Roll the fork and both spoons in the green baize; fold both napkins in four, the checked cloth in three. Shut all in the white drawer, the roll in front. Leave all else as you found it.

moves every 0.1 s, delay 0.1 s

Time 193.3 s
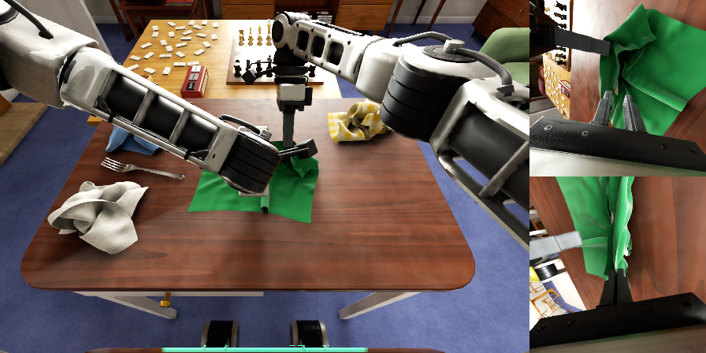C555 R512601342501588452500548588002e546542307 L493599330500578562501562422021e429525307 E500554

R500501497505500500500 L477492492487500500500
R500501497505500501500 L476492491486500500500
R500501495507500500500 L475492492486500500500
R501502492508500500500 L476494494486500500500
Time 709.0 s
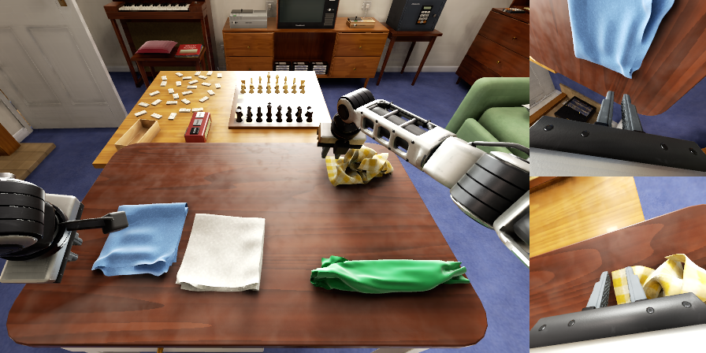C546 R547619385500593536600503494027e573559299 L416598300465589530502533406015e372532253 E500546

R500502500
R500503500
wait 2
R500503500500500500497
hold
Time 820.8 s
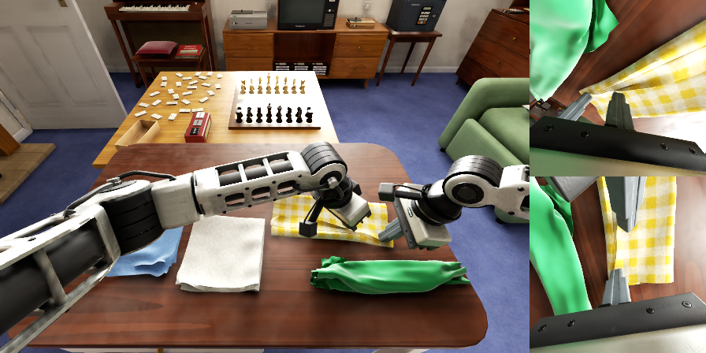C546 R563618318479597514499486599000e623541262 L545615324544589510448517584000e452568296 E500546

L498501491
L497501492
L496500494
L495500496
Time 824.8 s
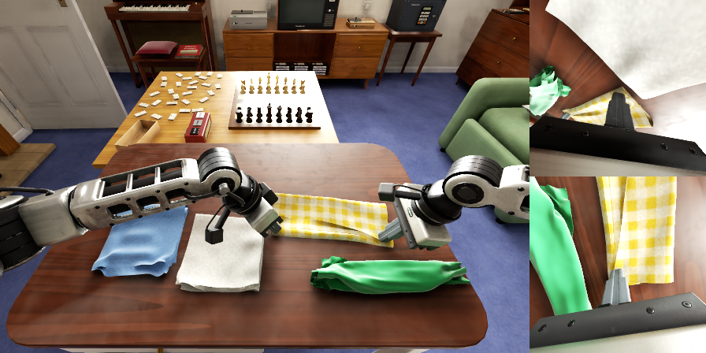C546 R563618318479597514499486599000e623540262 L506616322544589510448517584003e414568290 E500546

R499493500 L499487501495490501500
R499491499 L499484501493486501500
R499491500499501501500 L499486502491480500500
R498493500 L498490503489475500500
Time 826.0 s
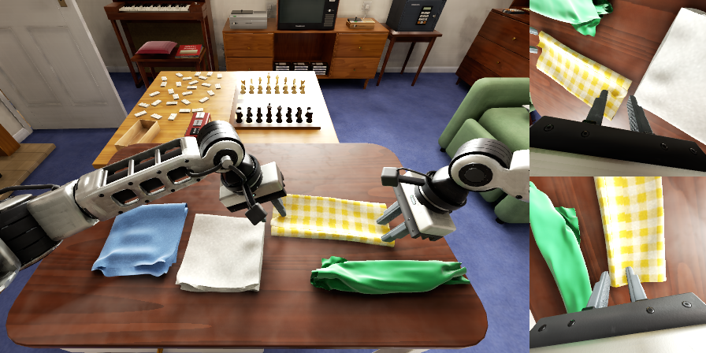C546 R561612318475596511503490599028e623539262 L504608325539592509409539489034e418570291 E500546

R498499501498501502500 L500502504486470498500
R497500501499501502500 L500503504487470498500
R497501501499502501500 L501504503487469498500
R497501502498502501500e499497504 L501504503487469498500
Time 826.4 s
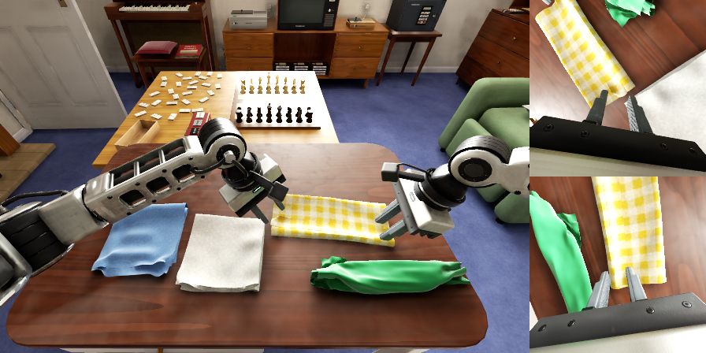C546 R560611319473596509506492600028e622539262 L504608327538592507426535442034e421573290 E500546

R497500502498501502500 L500505504487469498500
R498500502499501502500 L500504504487469497500
R498501501499501502500 L501504503488471498500
R498501501 L501503503489475498500
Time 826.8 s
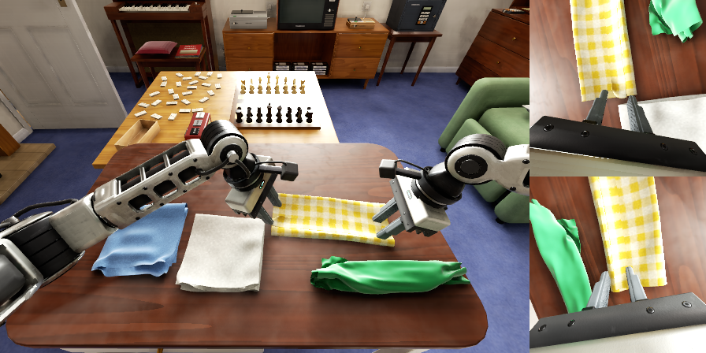C546 R559611319470595507508495600028e622539264 L504610328538592507468520407034e424577288 E500546

R498500501499501501500 L500502502492482499500
L500501501495488499500
hold
L500501500
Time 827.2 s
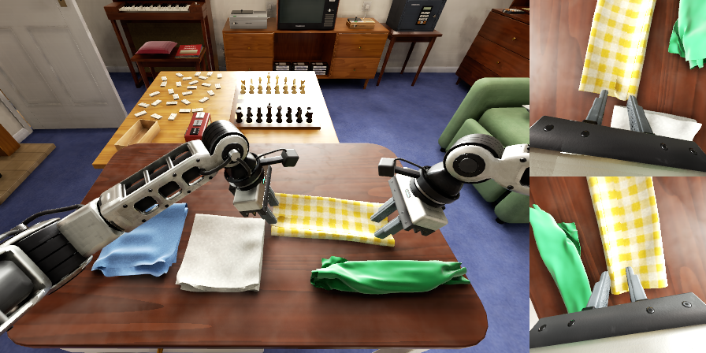C546 R558611320469595507510496599028e621539265 L504611329538592506491510401034e425578287 E500546

L500501500500500500500
hold
L500500500500500501492
R502501501499500498500 L500500500500500502500
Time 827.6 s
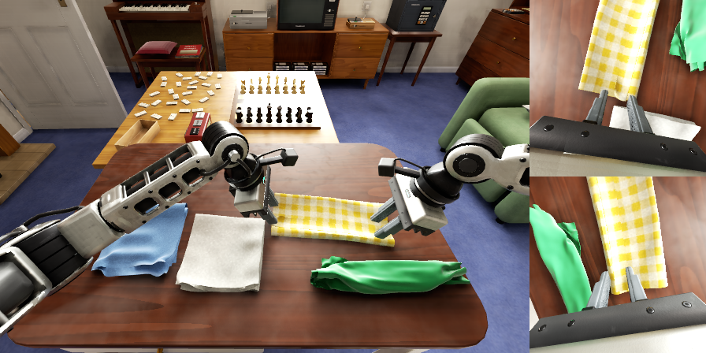C546 R558611320469595507510496599028e621539265 L504612329538592506492510401034e425578287 E500546

R503502501499501496500 L501501501500500505500
R505502502498503493500 L502504501499500509500
R508503502497503490500 L503505500498500513500
R511503503497504487500 L503506500497499515500
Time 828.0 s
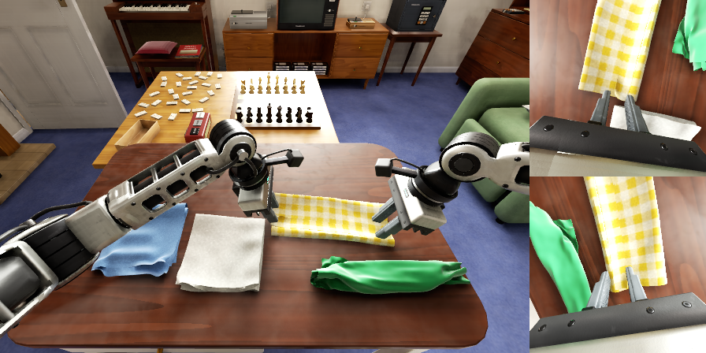C546 R560612320475597505511498599028e621539266 L505612329531595505492508401026e429577289 E500546

R511504503497504486500 L503506501497499516500
R509505502497504488500 L502506501497499515500
R508505502497503490500 L502505500498500513500
R505506501498502493500 L501506500499500508500
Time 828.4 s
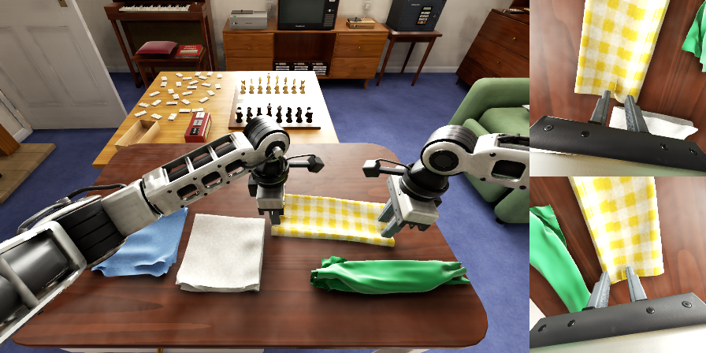C546 R564614321495600501517500598028e616539273 L506615330506600501492501400026e441572295 E500546

R502508501 L501507500499500504500
R501509500 L500507500
R501508500 L501506500
R500506500 L501504500
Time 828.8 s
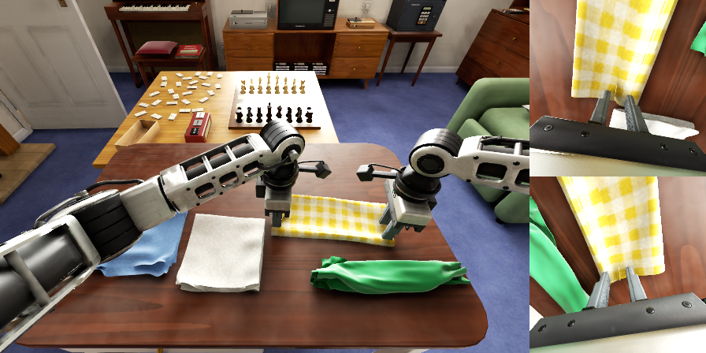C546 R565617322500600500519500598028e615540274 L506618330500600499491500400026e444572295 E500546

R500504500 L500502500
R500502500 L500501500
hold
hold
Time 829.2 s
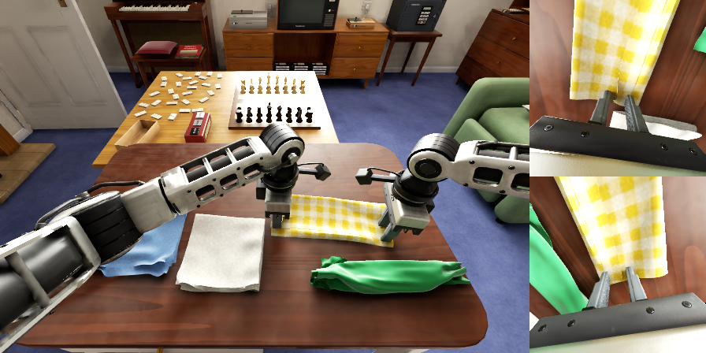C546 R566619322500600500518500598028e615541275 L506619330500600500491500400026e444572294 E500546

R500500500500500499497 L500500500500500500497
hold
R500500499500500500497 L500500500500500500497
hold
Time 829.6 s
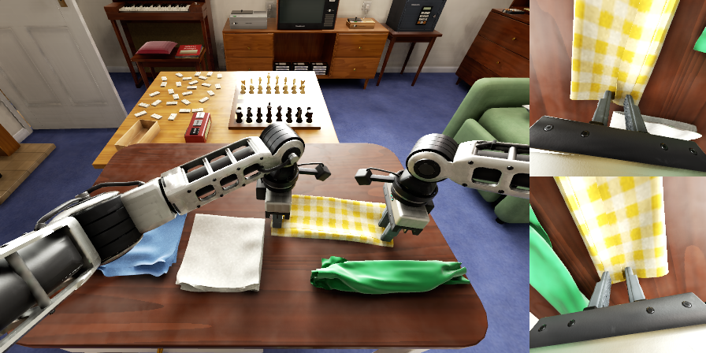C546 R566619322501600500518500598025e615541275 L506619330500600500491500400023e444572294 E500546

R500500500500500500497 L500500500500500500497
hold
R499500500500500500497 L500500500500500500497
hold
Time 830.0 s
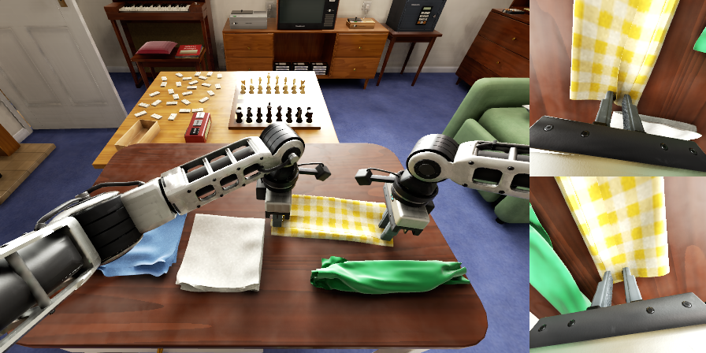C546 R566619321500600500518500598019e615541275 L506619330500600499491500400017e444572294 E500546

R500500500500500500497 L500500500500500500497
hold
R500500500500500500497 L500500500500500500497
hold
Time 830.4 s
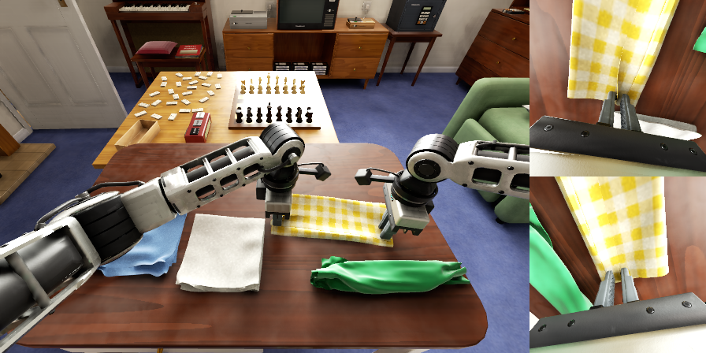C546 R565619321500600500519500598010e615541275 L506619330500600499491500400006e444572294 E500546

R500500500500500500497 L500501500500500500497
hold
R501502500500500500497
L500500500
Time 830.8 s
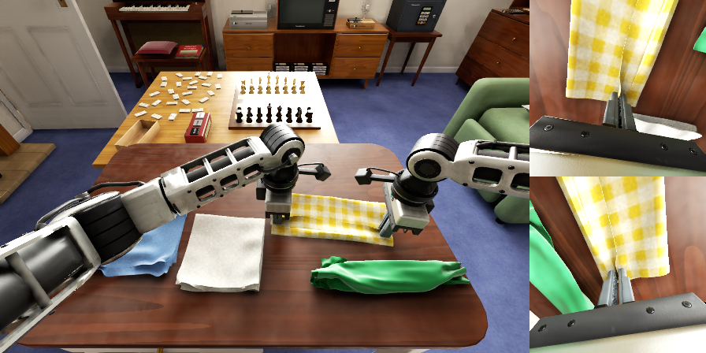C546 R565619321500600500518500598005e615541275 L506619330501600500491500400002e444572294 E500546

hold
hold
R500502499 L500500499
R500502498500500500507
L500501499
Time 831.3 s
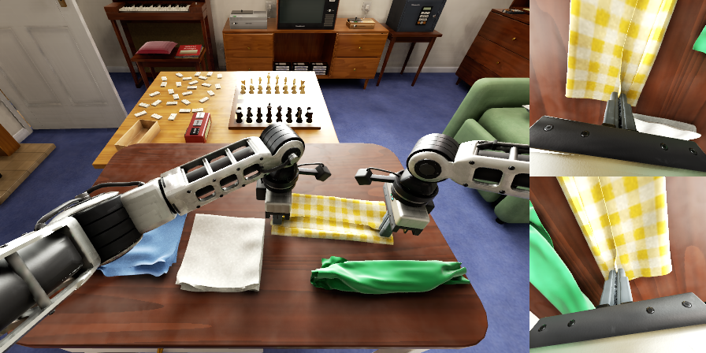C546 R565619321500600500518500598002e615541275 L506619329501600500491500400002e444572294 E500546

R500502498 L500500499
R500502497 L500500499
L500500499
R500502498
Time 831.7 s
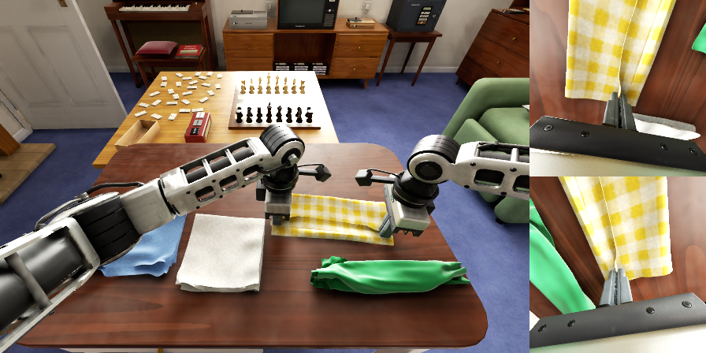C546 R565619321500600501518499598002e616541274 L506619329501600500491500400002e443572294 E500546

L500501499
hold
L500500500
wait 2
R501501498 L500499500
R501499498 L500498499
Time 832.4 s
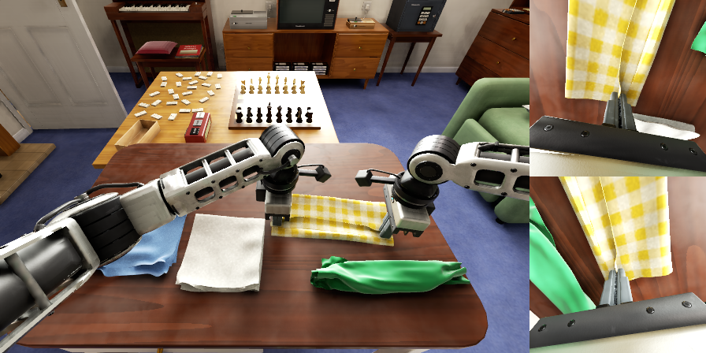C546 R565619321500600500518500598002e616541274 L506619329500600499491500400002e443572294 E500546

R500496498 L500495499
R499493498 L500493498
R499492497 L500493497
R500493496 L500494496
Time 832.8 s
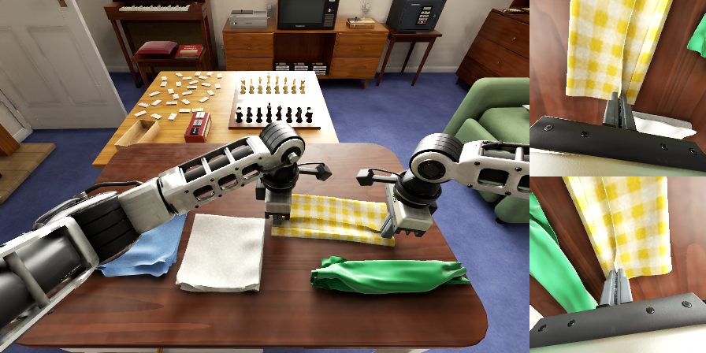C546 R565617319500600500518500598002e616540273 L506617328500600499491500400002e443572295 E500546

R500494494 L499494495
R499495493 L499495494
R499496493 L499497493
R499498493 L499499493
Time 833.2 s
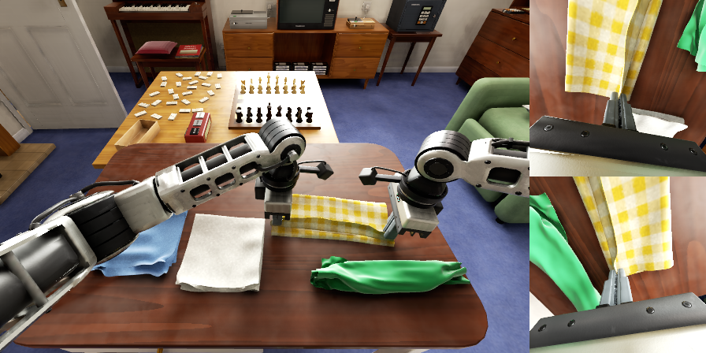C546 R565614317500600500518500598002e618539271 L506614326501600500491500400002e442572294 E500546

R499500492 L499500492
R499503491 L499502492
R499504492 L500503492
R499505493 L500504492
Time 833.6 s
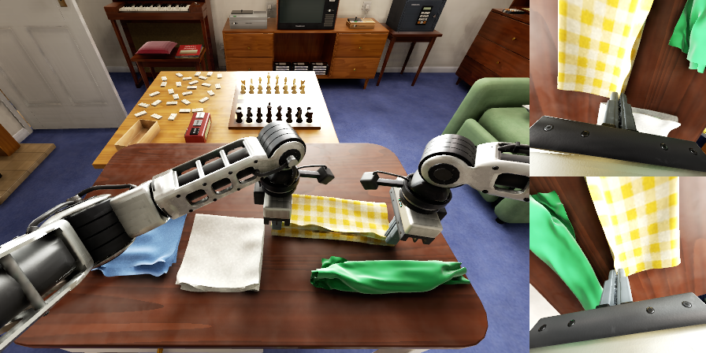C546 R564614313500600500518500598002e619539270 L506615322500600500491500400002e441573293 E500546

R499506493e501498499 L499504493
R499506494 L499505495
R500504496 L500504496
R500503497
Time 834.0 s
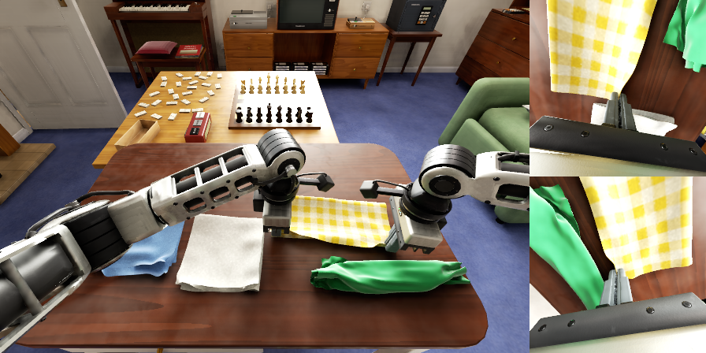C546 R564616311500600500518500598002e619539270 L505616320500600500491500400002e440574293 E500546

L500501499
hold
hold
hold
R500500500500500500516 L500500500500500500516
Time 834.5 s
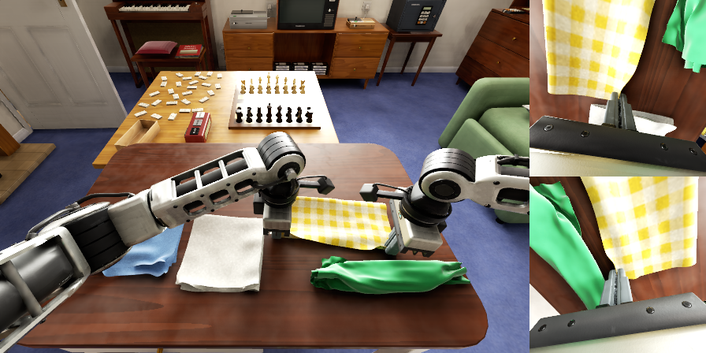C546 R564617310500600500518500598002e619539269 L506617319501600499491500400002e440575292 E500546

hold
L500500499
hold
hold
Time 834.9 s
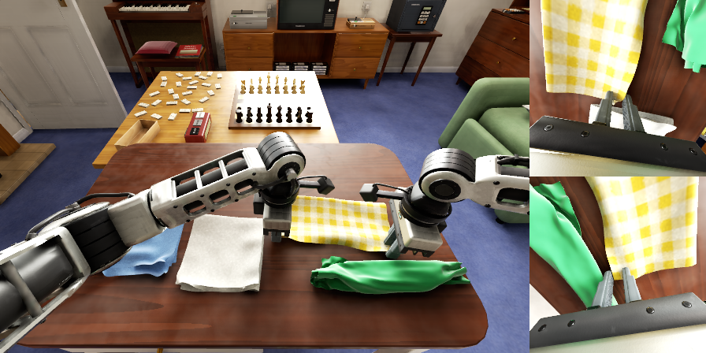C546 R564617310500600500518500598018e619539269 L506617319501600500491500400018e440575292 E500546

hold
R500499499 L500500499
hold
L500500499
R500500500 L500500499
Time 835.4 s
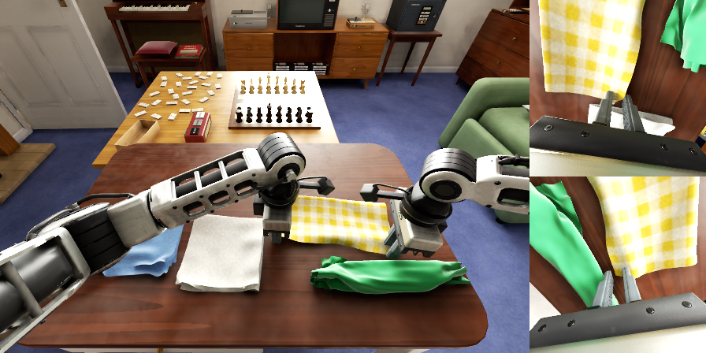C546 R564617310500600500518500598018e619539269 L506617318501600500491500400018e439575292 E500546

hold
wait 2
R500498499 L500498500
R500495499 L500495499
R500490499 L500491498
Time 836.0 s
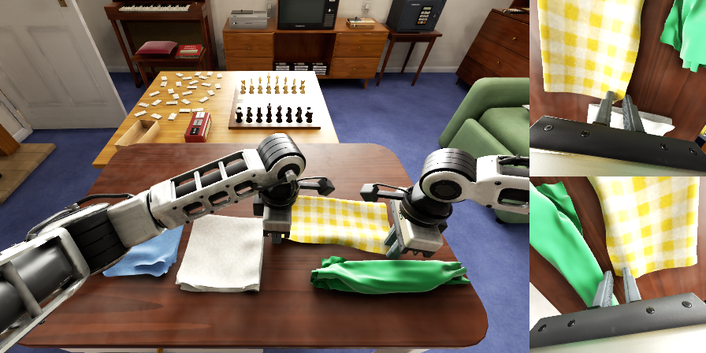C546 R564617310500600500518500598018e619539269 L505616318500600499491499400018e439575292 E500546

R500486499 L499488498
R500484498 L498485498
R500484498 L497484498
R502482499500499502500 L492482498500502498500
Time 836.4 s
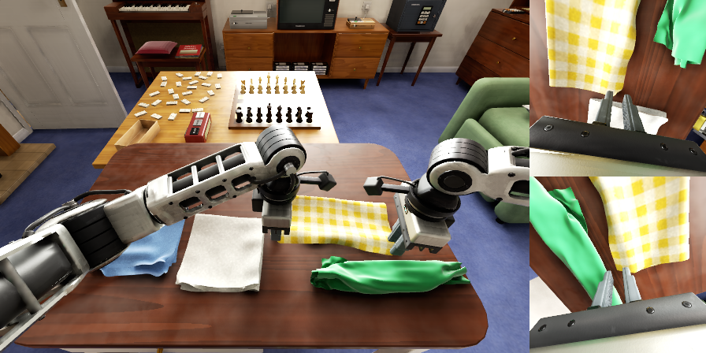C546 R564610309500600500518500598018e620537267 L505611317501600500491500400018e439573293 E500546

R504480500500497504500 L486480498500505496500
R506477500500496505500 L480477499501506495500e472488503
R507477501500496506500 L477476499501507495500e464478506
R507477501500496506500 L476476500500507494500e463476504
